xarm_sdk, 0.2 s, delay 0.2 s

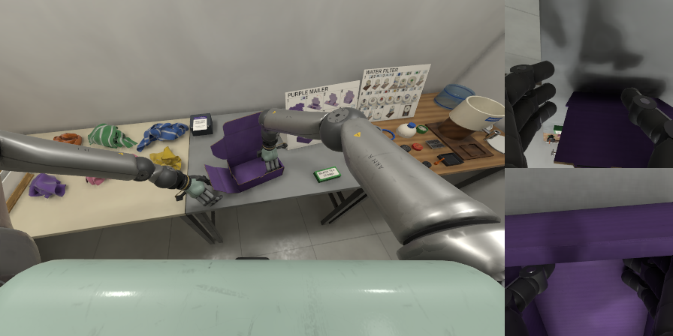R 624 -72 840, -1 -1 -100, -90 -43 1, 67, tips 0 -44 145, 23 41 147, 0 41 147, -23 41 147. L 455 175 876, 18 -52 -84, 92 38 -4, 65, tips 0 42 145, 23 -41 147, 0 -41 147, -23 -41 147. Base. Head 0 56. Camera 122 3 1555, 56 0 -83, 0 -100 0
right.set_servo_cartesian([624.4, -72.3, 840.2, 179.5, -0.3, -64.7])
right.set_gripper_position(454)
right.move_thumb(0.0, -43.6, 144.9)
right.move_index(23.0, 41.3, 146.7)
right.move_middle(0.0, 41.4, 146.6)
right.move_ring(-23.0, 41.2, 146.5)
left.set_servo_cartesian([454.8, 175.5, 875.6, -177.4, 33.1, 114.1])
left.set_gripper_position(440)
left.move_thumb(0.0, 42.1, 145.3)
left.move_index(23.0, -41.0, 146.6)
left.move_middle(0.0, -40.8, 146.7)
left.move_ring(-23.0, -40.9, 146.9)
base.move(0.0, 0.0, 0.0)
head.move(0.2, 55.9)

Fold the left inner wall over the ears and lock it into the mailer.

right.set_servo_cartesian([622.7, -72.2, 820.6, 181.1, -0.8, -64.7])
right.set_gripper_position(432)
right.move_thumb(0.0, -42.6, 145.3)
right.move_index(23.0, 39.3, 146.9)
right.move_middle(0.0, 39.5, 147.6)
right.move_ring(-23.0, 41.4, 148.1)
left.set_servo_cartesian([460.1, 144.9, 887.5, -186.7, 26.4, 115.0])
left.set_gripper_position(446)
left.move_thumb(0.0, 42.5, 145.3)
left.move_index(23.0, -41.4, 146.7)
left.move_middle(0.0, -41.2, 146.7)
left.move_ring(-23.0, -41.2, 146.9)
base.move(0.1, 0.2, 0.0)
